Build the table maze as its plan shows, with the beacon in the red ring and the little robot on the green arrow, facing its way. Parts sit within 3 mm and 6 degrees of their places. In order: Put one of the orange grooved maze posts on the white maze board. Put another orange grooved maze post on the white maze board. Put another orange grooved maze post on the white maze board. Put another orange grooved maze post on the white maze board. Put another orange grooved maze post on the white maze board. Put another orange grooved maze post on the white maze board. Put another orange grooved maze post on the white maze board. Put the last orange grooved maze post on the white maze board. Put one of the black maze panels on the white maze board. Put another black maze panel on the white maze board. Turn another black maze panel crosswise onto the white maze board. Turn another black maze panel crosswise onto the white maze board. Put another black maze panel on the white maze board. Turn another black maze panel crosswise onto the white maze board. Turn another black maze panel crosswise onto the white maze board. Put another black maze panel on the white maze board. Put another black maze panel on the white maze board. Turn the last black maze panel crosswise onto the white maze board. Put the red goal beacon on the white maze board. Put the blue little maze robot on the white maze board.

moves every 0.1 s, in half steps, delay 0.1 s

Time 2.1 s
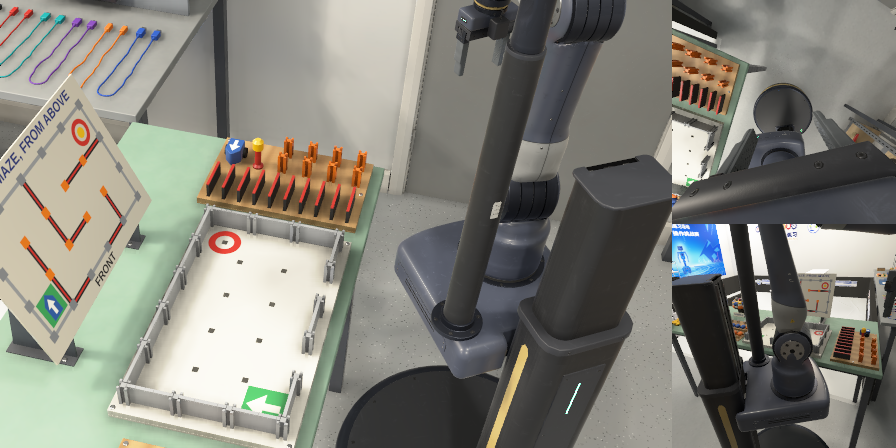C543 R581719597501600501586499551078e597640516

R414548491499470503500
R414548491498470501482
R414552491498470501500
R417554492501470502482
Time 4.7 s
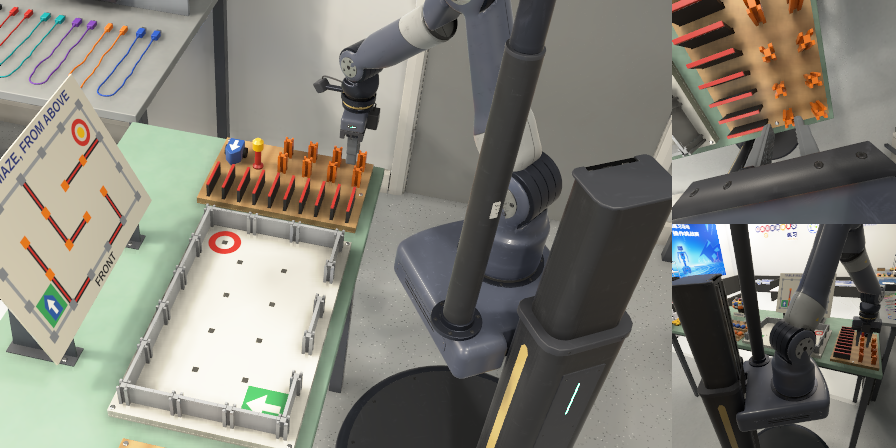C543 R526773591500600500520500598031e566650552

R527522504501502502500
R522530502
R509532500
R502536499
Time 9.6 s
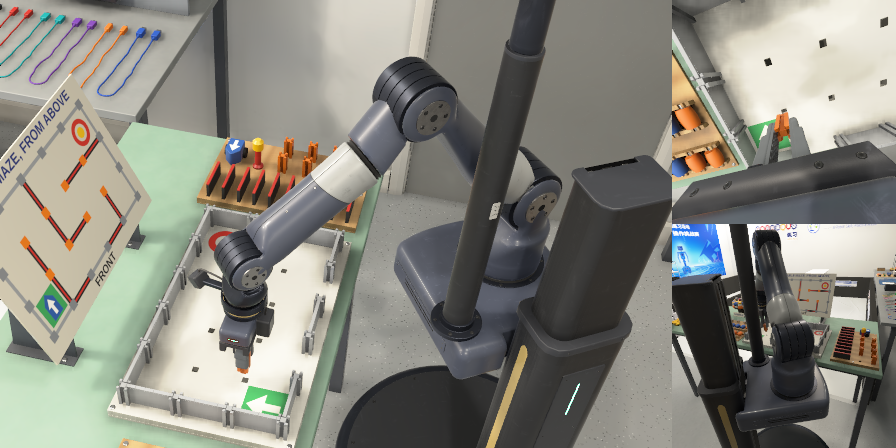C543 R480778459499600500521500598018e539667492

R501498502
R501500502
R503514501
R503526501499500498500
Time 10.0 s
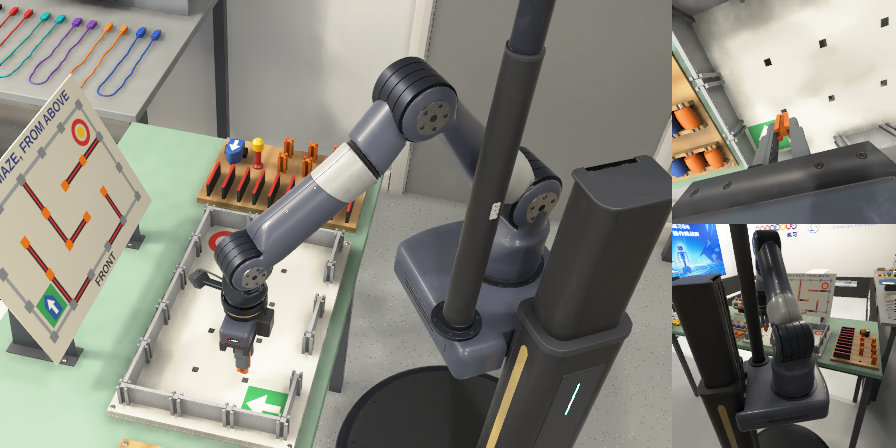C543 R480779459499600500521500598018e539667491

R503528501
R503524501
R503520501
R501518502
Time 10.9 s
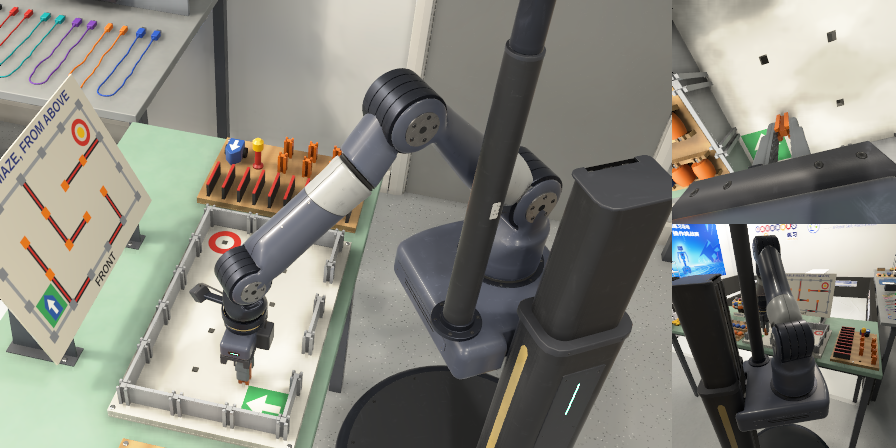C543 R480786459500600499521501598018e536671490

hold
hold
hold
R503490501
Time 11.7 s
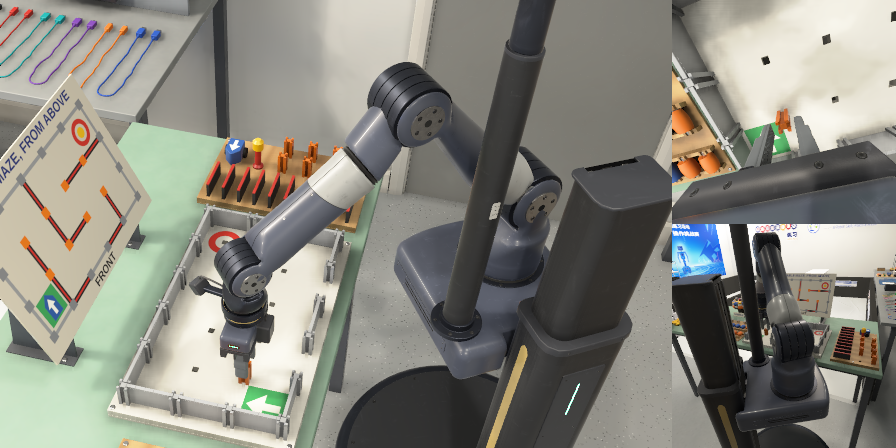C543 R481778459500600499521501598032e539667492

R523466560
R533484589
R539494599
R538498602
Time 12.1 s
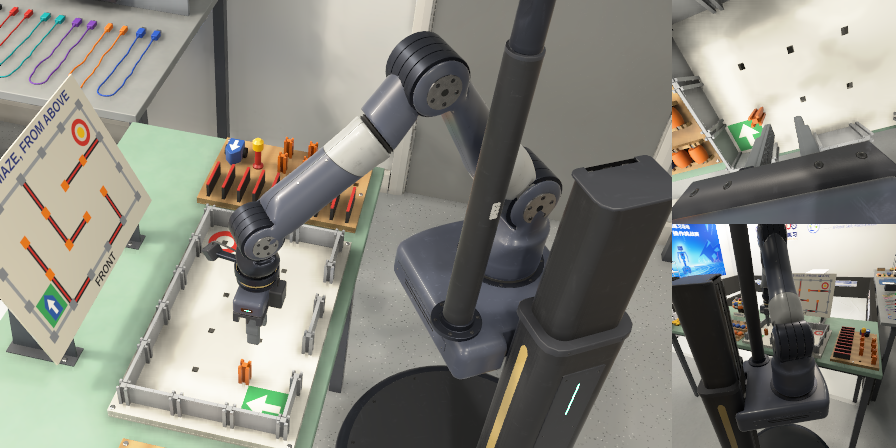C543 R485774473500600499521501598032e543660498

R538498602
R540498601
R540500601
R537500600
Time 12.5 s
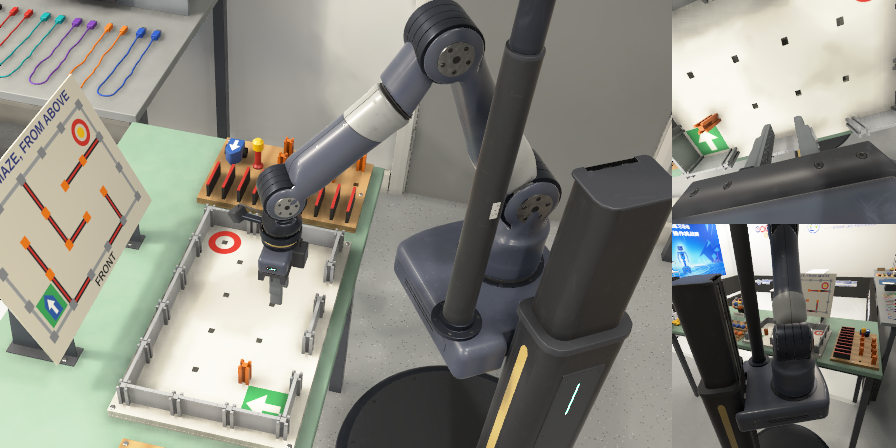C543 R494773495500600499521501598032e549654510

R538498602
R538498602
R537500600
R540500601
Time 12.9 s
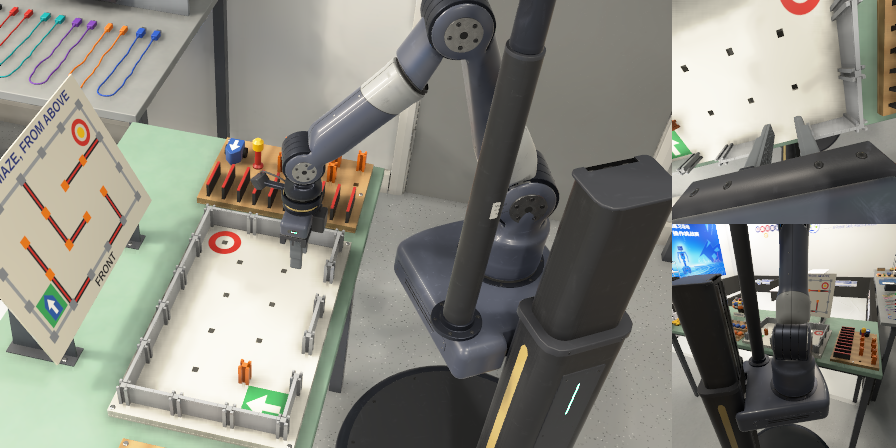C543 R502774520500600499521501598032e556649522

R539498599
R538498602
R538500602
R537500600
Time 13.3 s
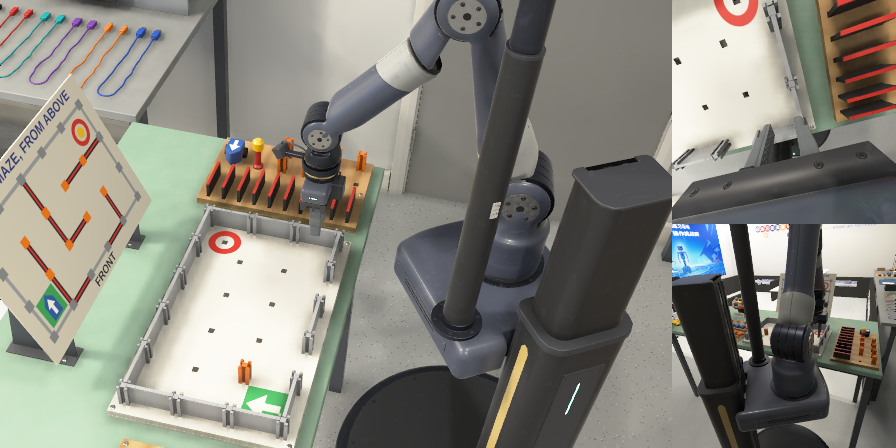C543 R509774539500600499521501598032e559647529

R537498600
R538498602503500501500
R538500602
R538500602
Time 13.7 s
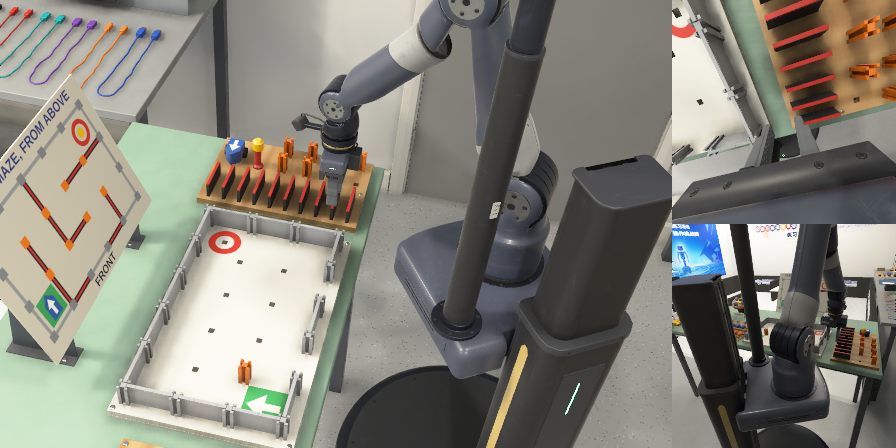C543 R517773561499600500521500598032e563647538

R536500603
R535498601
R538498602
R537500600
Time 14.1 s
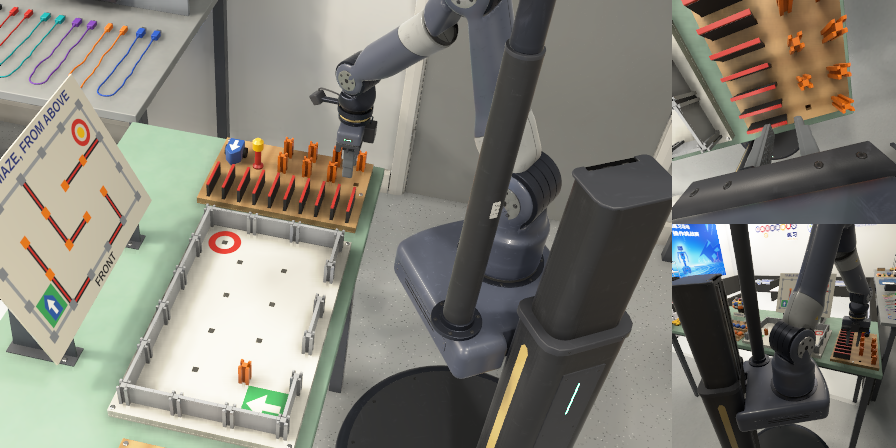C543 R526773586499600500521500598032e566649550

R533502598
R528510583
R520520555
R511520530
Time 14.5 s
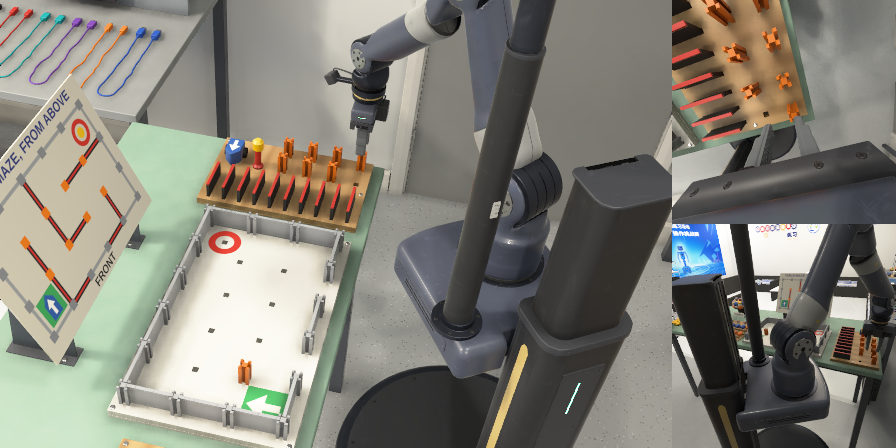C543 R532776604500600500521500598032e567653560

R504510512
hold
hold
R502498499
R502512499
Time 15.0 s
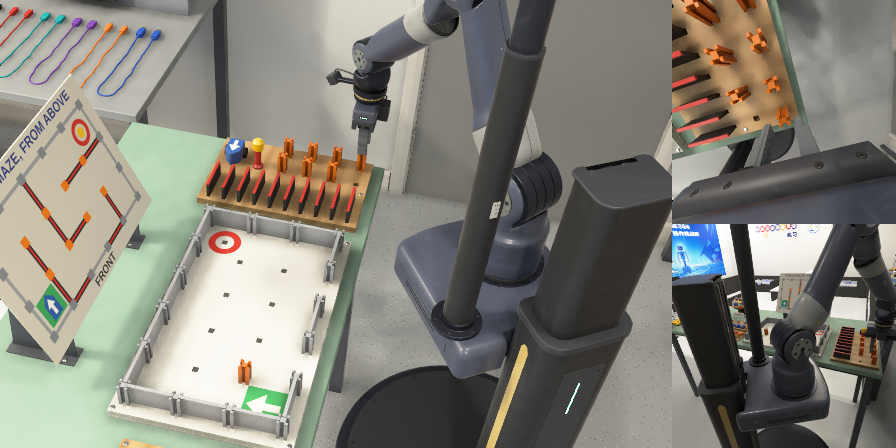C543 R533777605500600501521499598032e566654562

R502536499
R500544500
R500534500
R501520497
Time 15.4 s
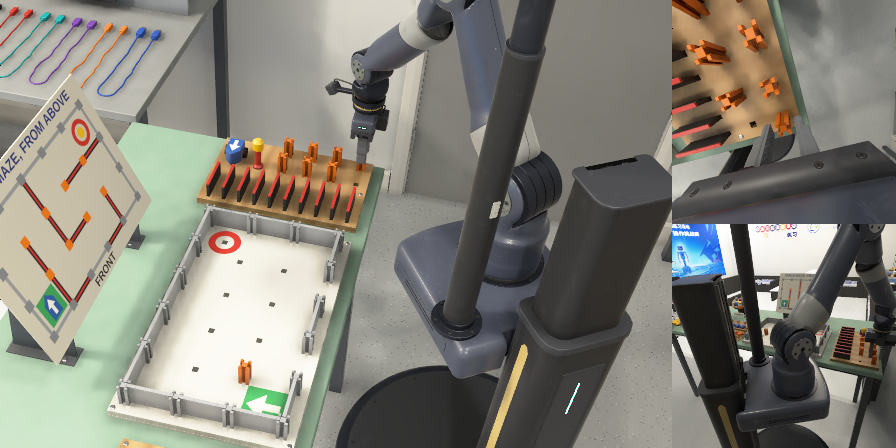C543 R533785605500600500521500598032e563657566

hold
R502500499
hold
R502498499500500500469
hold
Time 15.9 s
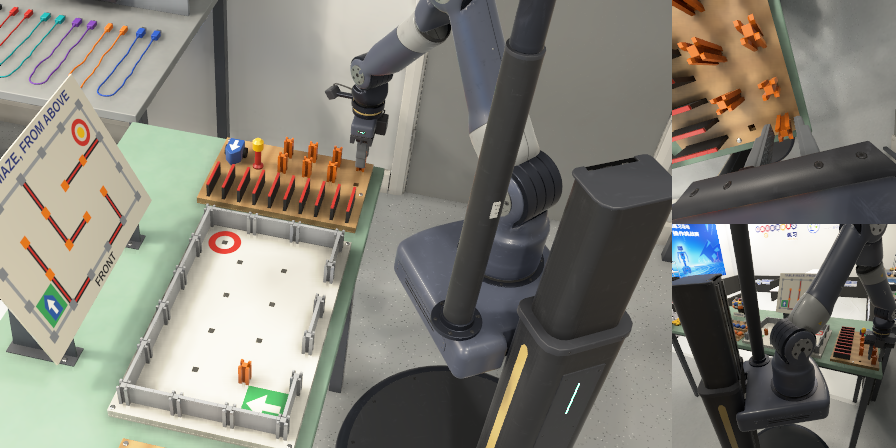C543 R533786605500600501521499598031e562658567

hold
hold
hold
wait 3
R502478499
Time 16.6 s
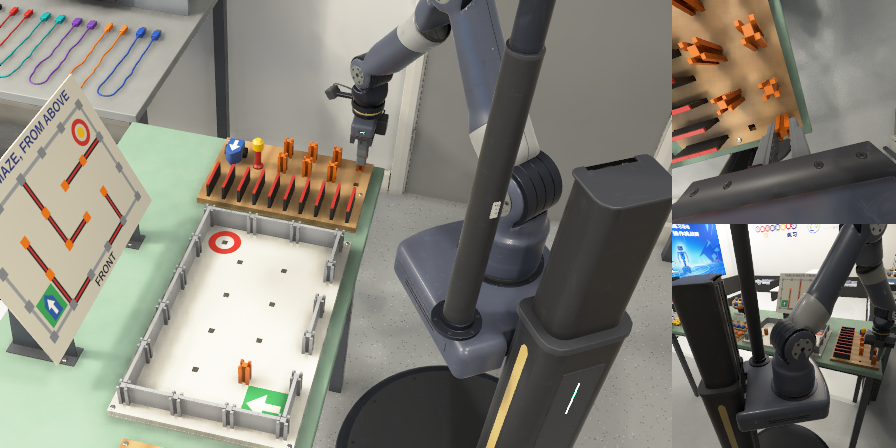C543 R533786605500600501521499598018e562658567

R501454497
R495432482
R487422462
R478432437
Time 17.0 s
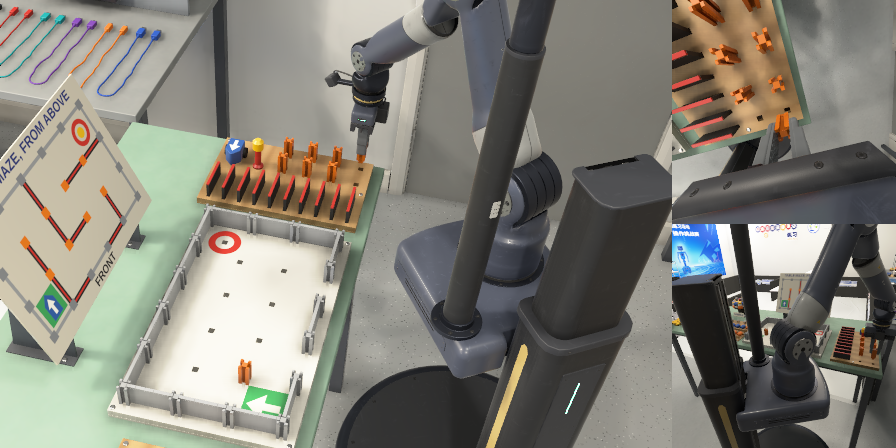C543 R531773601500600501521499598018e567651557

R470448417
R464466406
R463478400
R464490401
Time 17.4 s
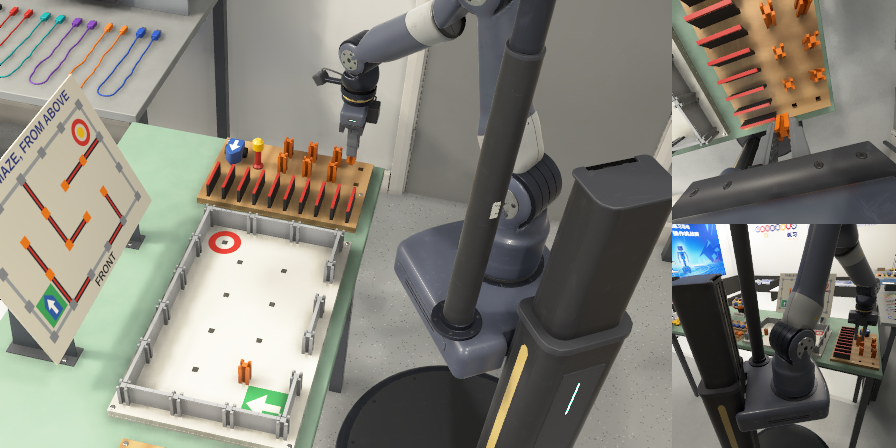C543 R523765581500600501521499598018e570646544

R463494400
R462498398
R463500400
R460500399
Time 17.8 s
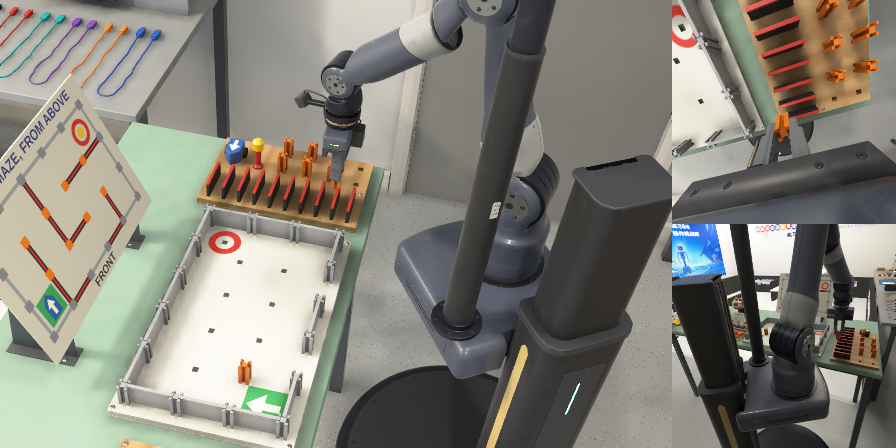C543 R515764559500600501521499598018e569644535

R460500399
R461500401
R461500401
R460500399
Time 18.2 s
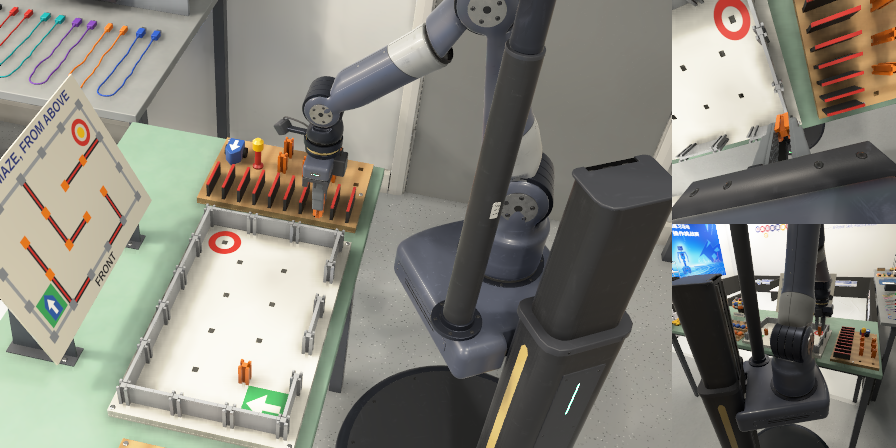C543 R507764537500600501521499598018e566645528

R460502399
R460500399
R460500399
R460502399
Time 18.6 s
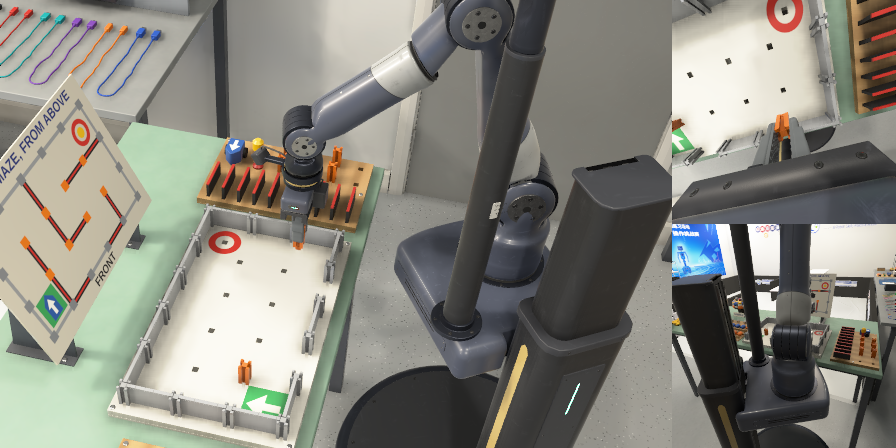C543 R498764515500600501521499598018e560647520

R461504401
R460510399
R461518401
R463534409
